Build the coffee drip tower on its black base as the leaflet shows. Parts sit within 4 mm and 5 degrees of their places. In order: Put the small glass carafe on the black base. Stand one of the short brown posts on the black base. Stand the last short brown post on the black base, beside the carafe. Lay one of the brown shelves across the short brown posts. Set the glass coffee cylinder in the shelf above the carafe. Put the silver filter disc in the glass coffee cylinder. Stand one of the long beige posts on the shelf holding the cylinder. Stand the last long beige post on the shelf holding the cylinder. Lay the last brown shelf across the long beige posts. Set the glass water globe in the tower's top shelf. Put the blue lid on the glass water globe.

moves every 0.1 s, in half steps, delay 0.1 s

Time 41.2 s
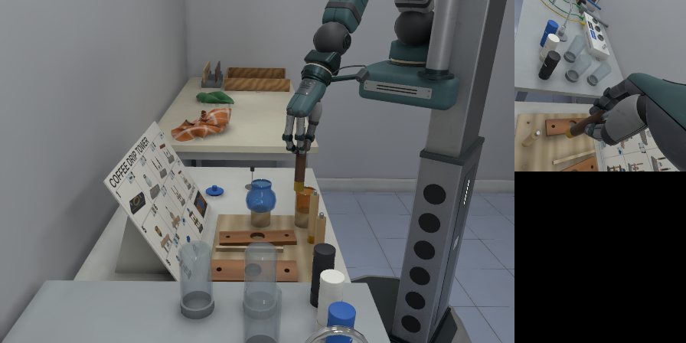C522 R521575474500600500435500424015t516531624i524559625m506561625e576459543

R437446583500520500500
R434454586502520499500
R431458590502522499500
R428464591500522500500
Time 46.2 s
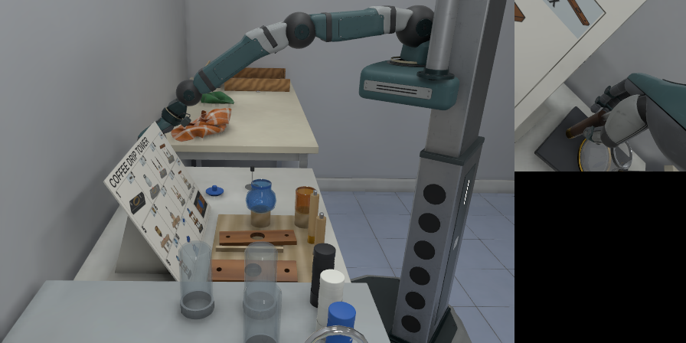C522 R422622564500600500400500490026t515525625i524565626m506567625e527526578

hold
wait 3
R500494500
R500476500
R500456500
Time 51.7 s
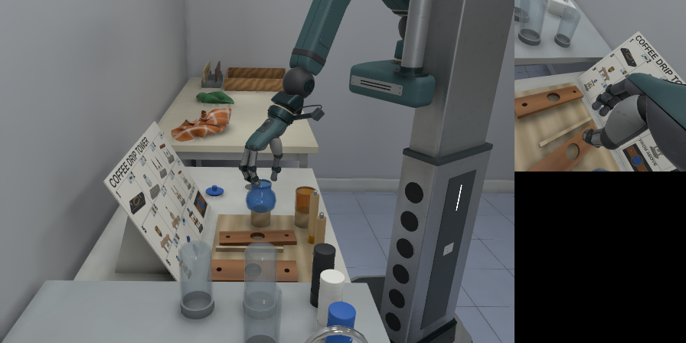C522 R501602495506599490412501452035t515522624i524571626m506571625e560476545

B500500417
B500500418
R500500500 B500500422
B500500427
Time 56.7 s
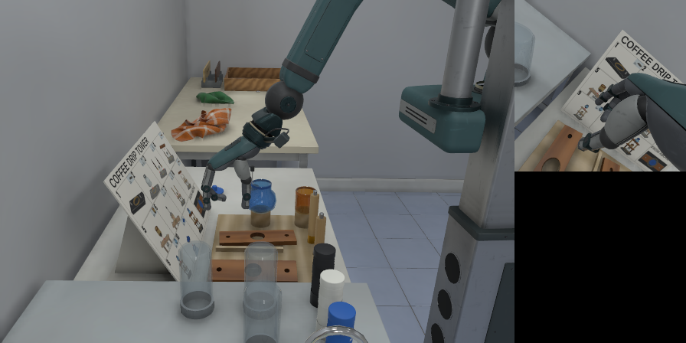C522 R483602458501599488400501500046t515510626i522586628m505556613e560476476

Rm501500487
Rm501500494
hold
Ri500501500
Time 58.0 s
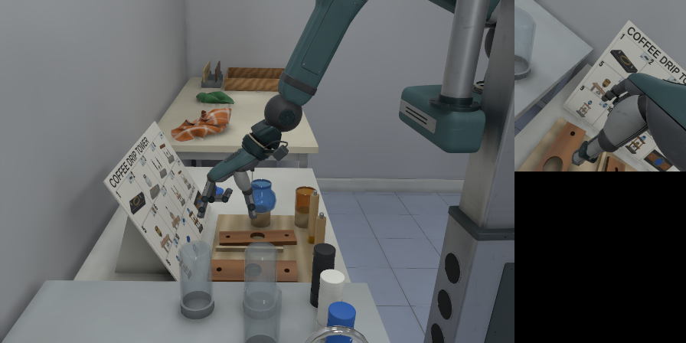C522 R483611459501599488400501500063t515494625i515601625m507543575e556483475

R500602504t500501500i500497501m500500499
R502600506t500504501i500494501m500500498
R499592506498502501500t500506501i500492501m500500497
R499572503t500508501i500492501
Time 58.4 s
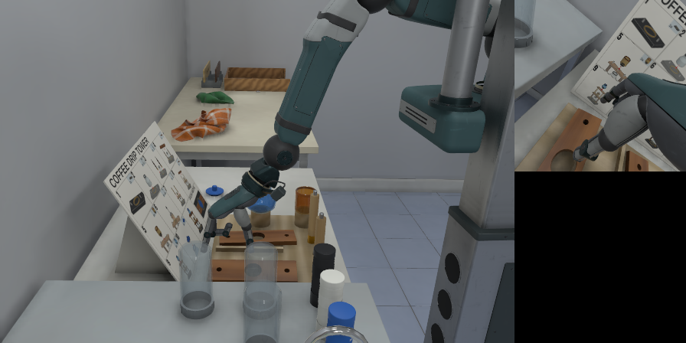C522 R483630459501599488400501500058t515497625i515597626m507543573e549500475

R501548502i500494501m500500497
R501524502t500495499i500506499m500500503
Rt500492498i500508498
Rt500492498i500508498
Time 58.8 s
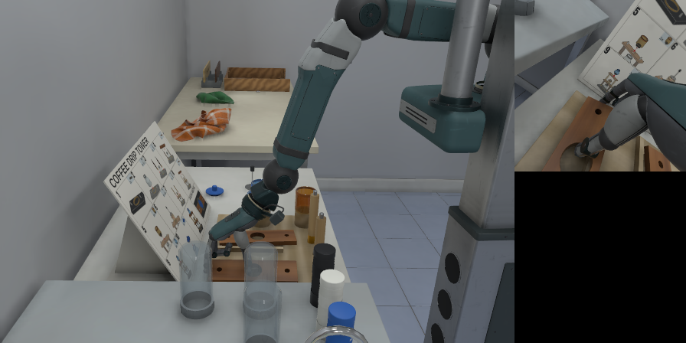C522 R483643460500599488400501501052t515501626i515593627m507543571e547511475

Rt500496499i500504499
hold
Rt500501500i500499500
Rt500506500i500495500
Ri500495500
Rt500506500i500495500
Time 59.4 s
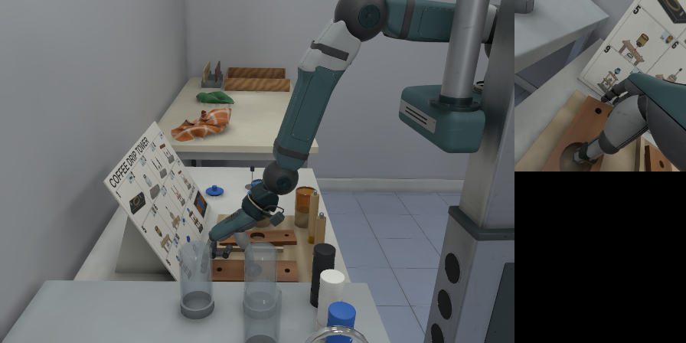C522 R483644460500599488400501501061t515495624i515599625m507543574e547511475

Rt500506500i500495500
Rt500506500i500495500
Rt500502500i500499500
Rt500508501i500493501m500500499
Rt500516500i501484501m500500497
Rt501522499i502478500
Rt501521499m500500497
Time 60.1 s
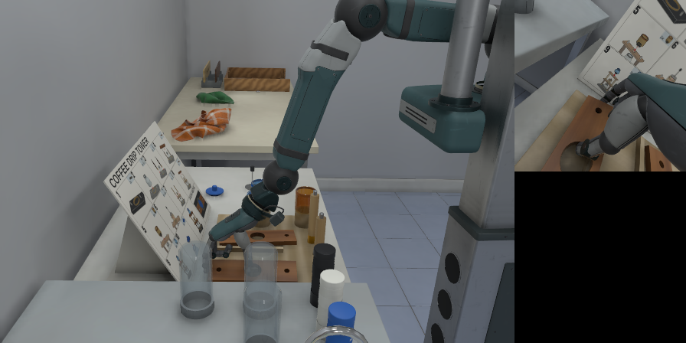C522 R483644460500599488400501501049t515504624i515591626m507543572e547511475

Rt501521499m500500497
Rm500500497
Rm500500497
hold
Rm500500497
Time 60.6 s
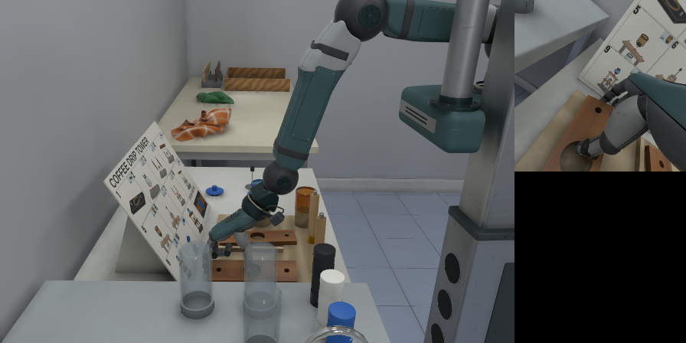C522 R483644460500599488400501502048t516504624i516591626m507544568e547511475

R501488502
R502470506500500500500
R506446520500504500500i500479499m500501497
R512428542500508500500
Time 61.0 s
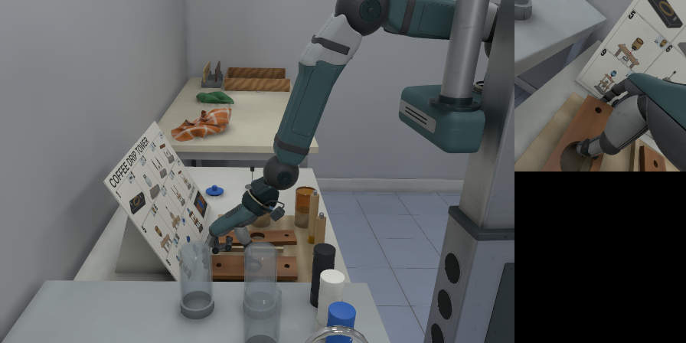C522 R483640461500599488400500502048t515504624i516591626m507544565e547508475

R516418563497514499500
R520420577497520499500
R526426585496522500500
R530432592494526502500
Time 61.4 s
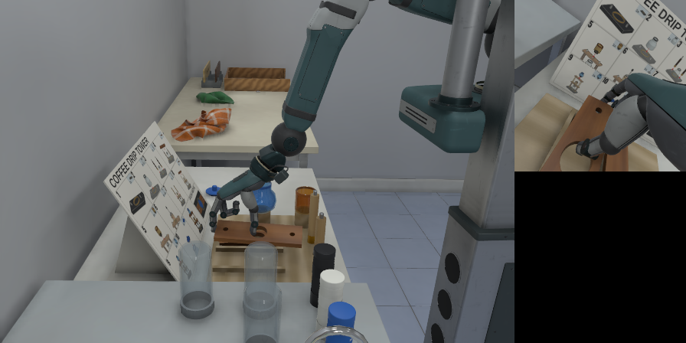C522 R487623474498599486401500513049t515504624i515591625m507545563e551493482

R532438596494528502500
R534444599494530502500
R535450603494532502500
R539458606492532503500
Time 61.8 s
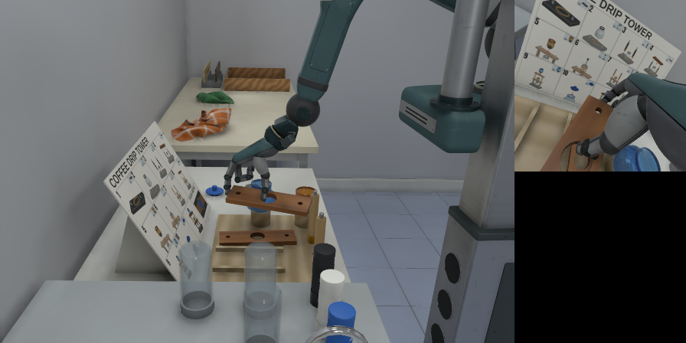C522 R493612491494598483405499530049t515504624i515591625m507545563e557479492

R542466608493534504500
R545472611493534504500
R545478611493536504500
R549486611493536504500
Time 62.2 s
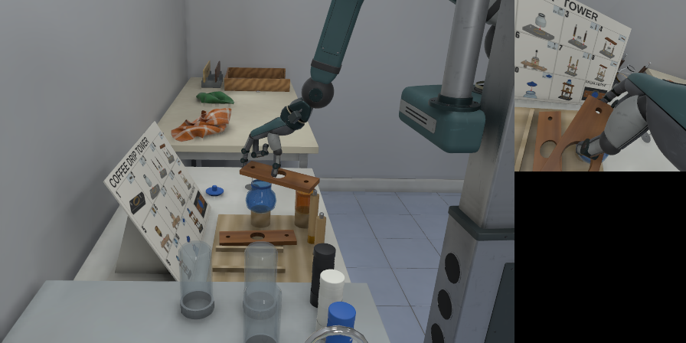C522 R502604515485597480417499555049t515504624i515591625m507545563e564472504

R551494610493536504500
R554504611493536504500
R554512611494536506500
R554520608494536506500
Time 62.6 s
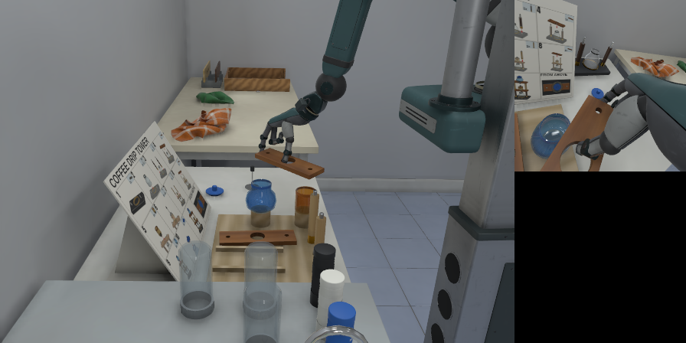C522 R510603535477595479432500573049t515504624i515591625m507545563e569470515

R556528604494536506500
R556534604496534505500
R556542599496532505500
R556552595496530505500
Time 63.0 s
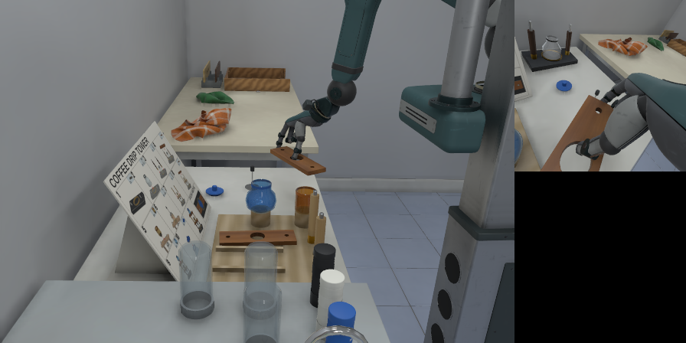C522 R522609559467593483455500589049t515504624i515591625m507545563e573475528

R556560588499528506500
R554568584499526506500
R551574577499522503500
R546580568500518500500
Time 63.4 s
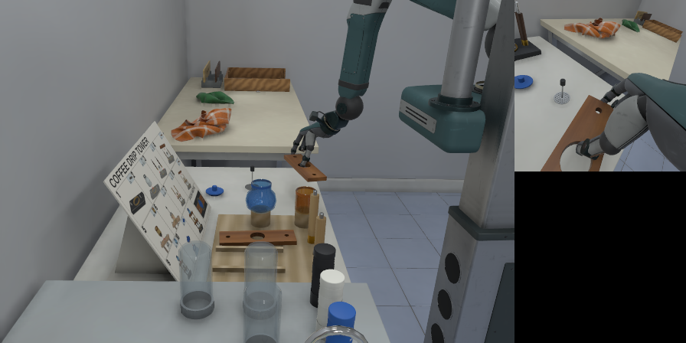C522 R532622576461591488474501596049t515504624i515591625m507545563e575487542

R538578552500514500500
R526568533
R513544518500504500500
R507520507
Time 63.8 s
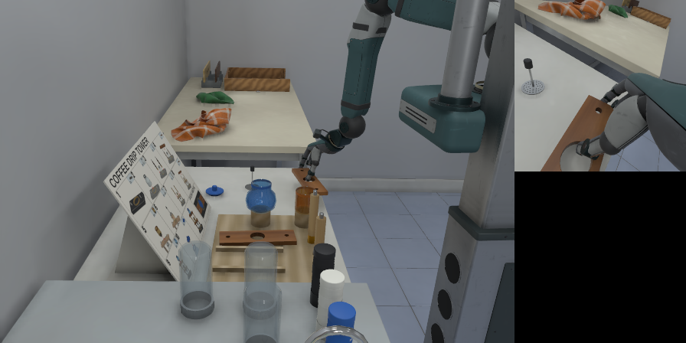C522 R539637585460591491481501598049t515504624i515591625m507545563e577502551

hold
hold
R500498500
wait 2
R499498498
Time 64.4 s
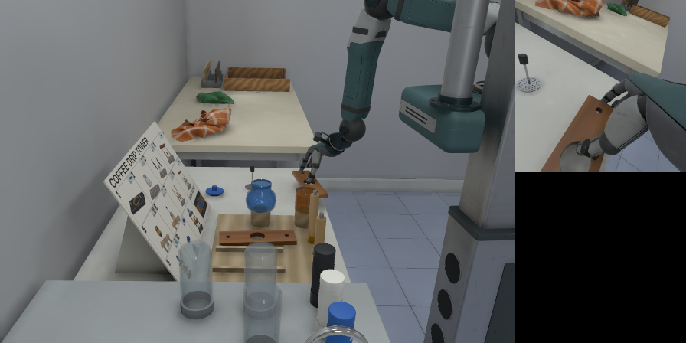C522 R539638586460591491482501598049t515504624i515591625m507545563e578505552

hold
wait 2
R500514500
R498528501502498499500
R498538501
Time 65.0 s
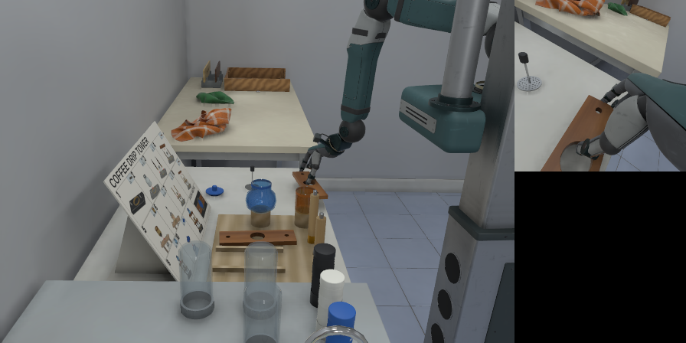C522 R539640586460591491482501598049t515504624i515591625m507545563e577505552

R497538499t500521499i502479500
R499530498
R500520500
R502512499
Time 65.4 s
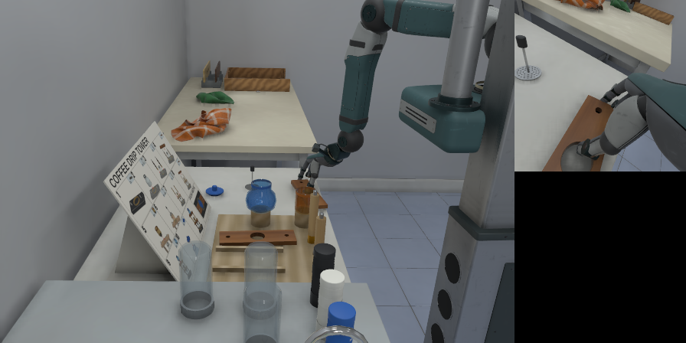C522 R539647586460591492481501598049t514504624i515591625m507545563e576513553

hold
hold
Rt501515500i501484500
Rt500505500i500495500
Rt500499500i500501500
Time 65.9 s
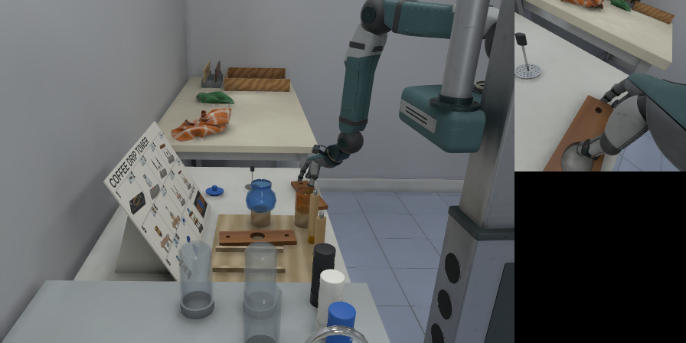C522 R538648586460591491481501598049t514504624i516591625m507545563e576514553

Rt500497500i500503500
R503502501500500500500t500494500i500504500
R503502501t500489500i500507500m500499505
Rt500488499i500507499m500500506
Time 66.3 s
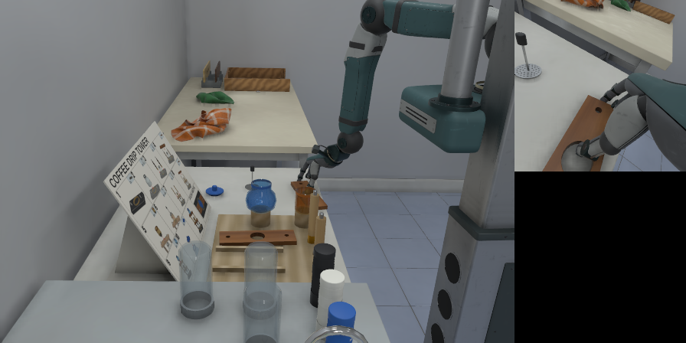C522 R538648586461591491481501598053t515502624i516595625m507545563e576514553

Rt500491499i499506499m500501507
Rt501499500i500501500m500500506
Rt500502501i499498501m499499505
R500496500t500504501i500497501
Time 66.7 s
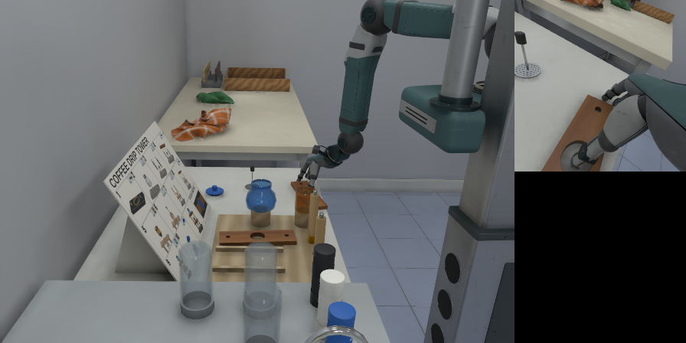C522 R539648586461591491481501598069t515490624i515603624m507545569e576514553

R500478500m500500502
R501456497m500500501
R499432487500498500500
R494422468500494500500
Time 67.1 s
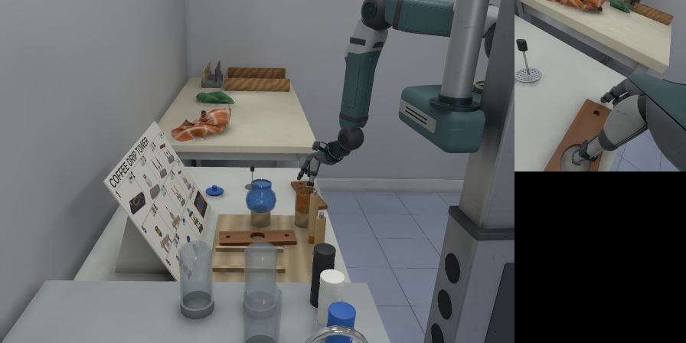C522 R539645586460591492481501598062t515494625i515598626m506543574e577510552

R489422441501488497500
R485432417501482497500
R482444400502476496500
R482454393503470493500
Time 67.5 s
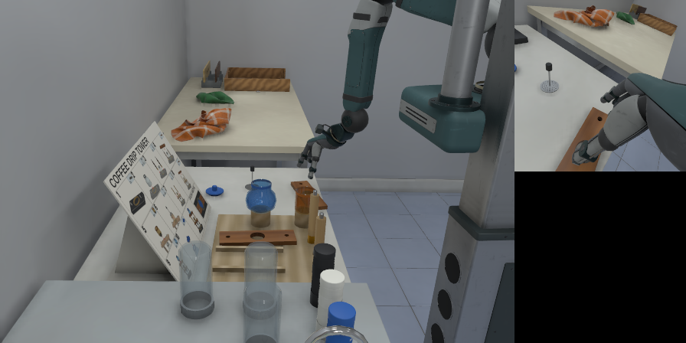C522 R537628575462592489473501596061t515494625i515598626m506543574e575494546

R481462389505468492500
R482466386505466492500
R484470385506464491500
R484472389506462491500
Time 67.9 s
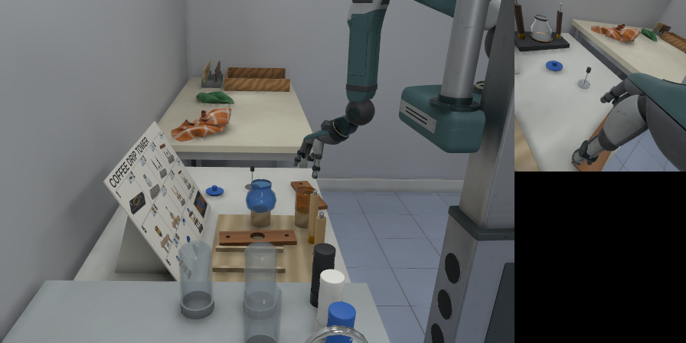C522 R535620553470594485453499588061t515494625i515598626m506543574e571484534

R485476391507462493500
R486478393507462493500
R488482396507462493500
R491484399507462493500
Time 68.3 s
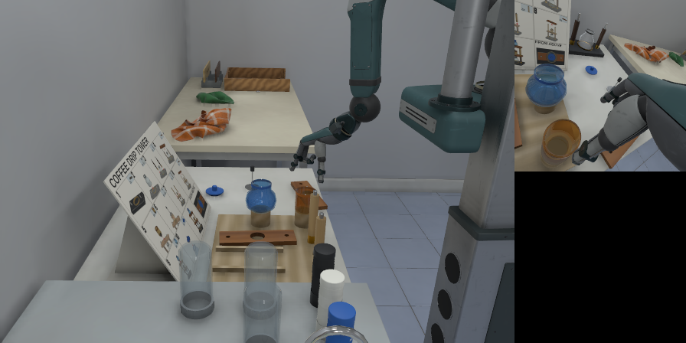C522 R533614531480597484431498572061t515494625i515598626m506543574e566477521

R491486404508462495500
R492486405508462495500
R495488406508462495500
R496490408508462495500
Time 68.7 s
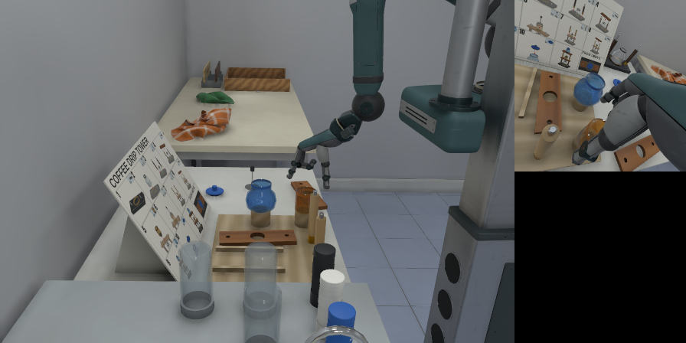C522 R531611512489598486414497551061t515494625i515598626m506543574e564473508

R500492410508462495500
R501492412510462496500
R502494413510462496500
R504498412510462496500
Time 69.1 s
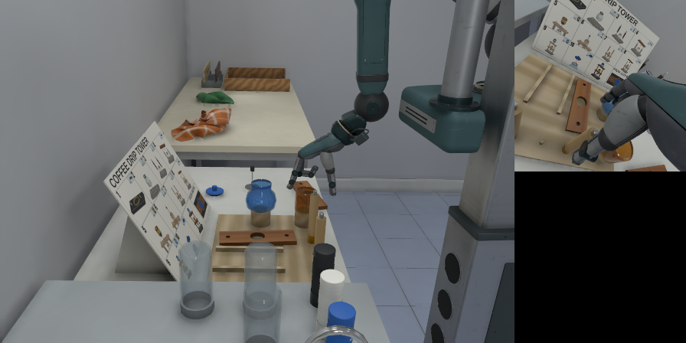C522 R532610494495599491403498525061t515494625i515598626m506543574e564470495

R506500413510462496500
R509506414509462499500
R514518413507464500500
R517532418504468500500
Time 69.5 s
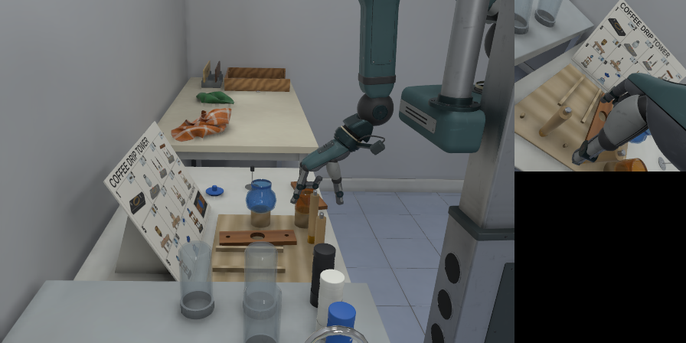C522 R533610477499600498400499497061t515494625i515598626m506543574e564469483

R515542441502480499500
R510546467500490500500
R505530485500496500500
R503512493
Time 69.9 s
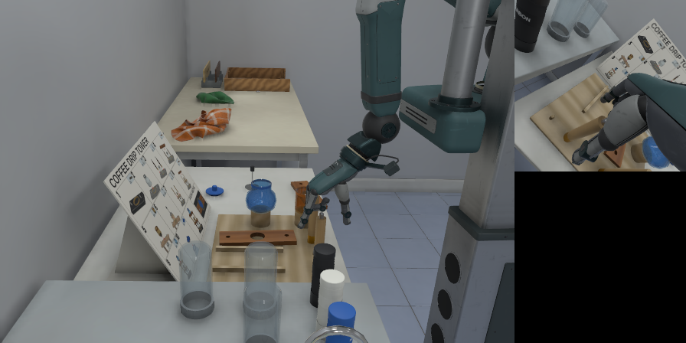C522 R535617466500600500402500482061t515494625i515598626m506543574e559477474

hold
Rm500501503
Rm500501504
B505500500
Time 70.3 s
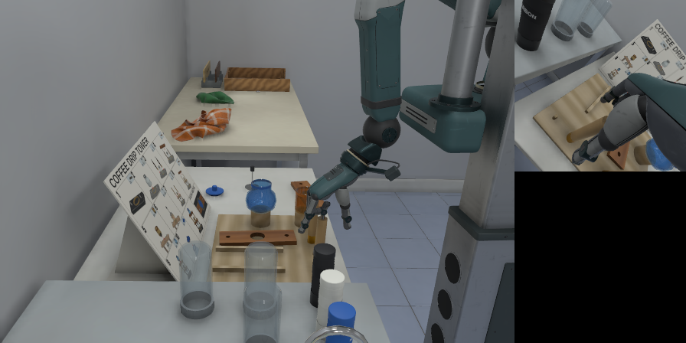C522 R536619465500600500402500480061t515494625i515598626m506543572e559478473

B513500500
Rm500500505 B524500500
B534500500
B543500500
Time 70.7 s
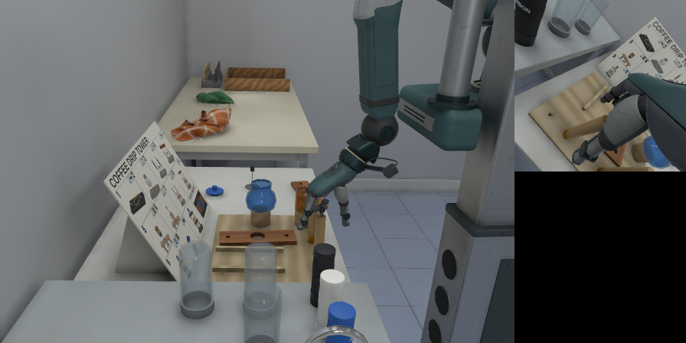C522 R535619469499600500402500480062t515494625i515598626m506544572e559478478

Rm500501504 B550500500
Rm500500501 B557500499
Rm500500498 B562500499
B567500499
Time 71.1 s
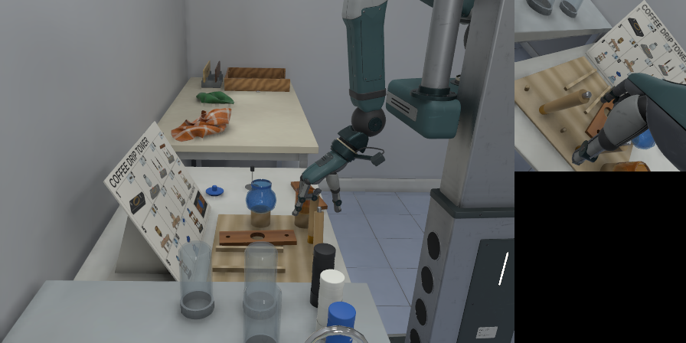C522 R534619486500600500402500480062t515494625i515598626m506544577e557479498

Rm500500498 B570500500
B572500500
B572500499
B570500499
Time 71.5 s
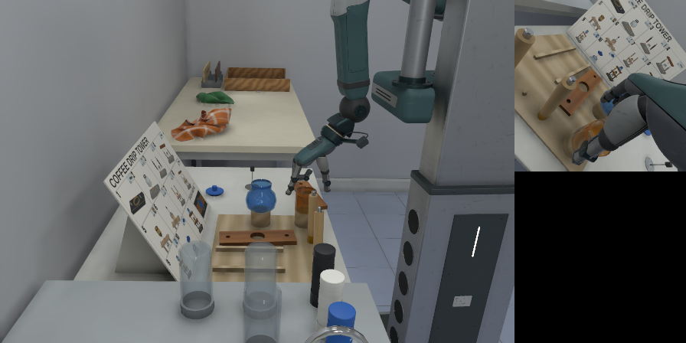C522 R532619518500600500402500481062t515494625i515598626m506544575e555479527

B567500499
B563500500
B557500500
B551500500
